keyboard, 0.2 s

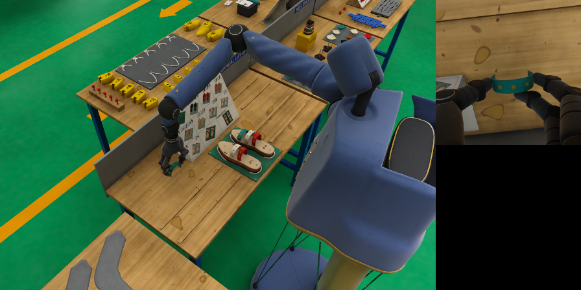R -199 1400 1124, -1 100 -2, -73 -2 -68, 51, tips 0 -38 176, 15 50 179, -15 21 174. Base. Camera 1484, 0 74 67, 100 0 0

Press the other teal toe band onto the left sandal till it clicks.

> d42 r2 w24 x15 thumb 0 2 -1 index 0 0 -1
